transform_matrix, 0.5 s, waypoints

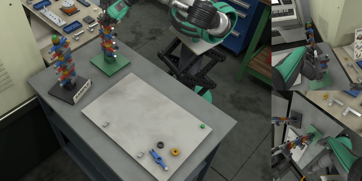R 404 -236 247, -2 99 -17, 40 -15 -90, 96, tips 15 -12 123, 21 106 124, 4 106 125, -13 107 122, -28 104 102. L 488 -95 289, 16 -49 -86, -94 -33 1, 44, tips 14 -6 124, 14 -85 125, 6 -45 63, -10 -43 56, -22 -42 50. Base. Camera 918 925 1079, -31 -55 -77, -86 50 -1
right matrix: 0.915 0.403 -0.019 0.404 0.085 -0.146 0.986 -0.236 0.394 -0.904 -0.167 0.247; gripper: 0.096; thumb: 0.015 -0.012 0.123; index: 0.021 0.106 0.124; middle: 0.004 0.106 0.125; ring: -0.013 0.107 0.122; little: -0.028 0.104 0.102
left matrix: 0.288 -0.944 0.161 0.488 -0.805 -0.330 -0.493 -0.095 0.518 0.012 -0.855 0.289; gripper: 0.044; thumb: 0.014 -0.006 0.124; index: 0.014 -0.085 0.125; middle: 0.006 -0.045 0.063; ring: -0.010 -0.043 0.056; little: -0.022 -0.042 0.050
base: 0.000 0.000 0.000

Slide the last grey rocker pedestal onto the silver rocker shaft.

right matrix: 0.915 0.403 -0.019 0.404 0.085 -0.146 0.986 -0.236 0.395 -0.903 -0.167 0.247
left matrix: 0.288 -0.944 0.161 0.488 -0.805 -0.330 -0.493 -0.094 0.518 0.013 -0.855 0.290; gripper: 0.048; thumb: 0.014 -0.003 0.124; index: 0.014 -0.089 0.125; ring: -0.010 -0.042 0.056; little: -0.021 -0.041 0.051
base: 0.000 0.000 -0.001
